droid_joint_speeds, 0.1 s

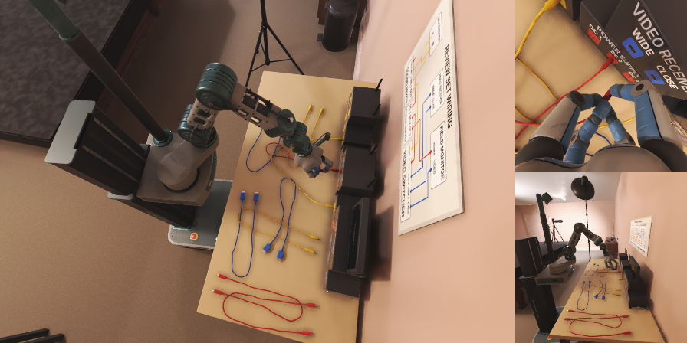R joints -56 64 23 114 -1 21 88, 602 78 82, 37 -4 -93, -10 -100 1, 1, tips 0 -9 158, 34 0 158, 0 10 158, 8 0 142. Torso joints 574. Base. Camera 506 -336 1064, -13 36 -92, 99 11 -10

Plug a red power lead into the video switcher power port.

[0.13, 0.59, -0.02, 0.30, -0.32, -0.60, -0.57, 1.00, 0.000, 0.000, 0.000, 0.000, 0.000, 0.000, 0.000, 0.000, 0.000, 0.000, 0.000, 0.000, 0.000, 0.000, 0.000, 0.00]
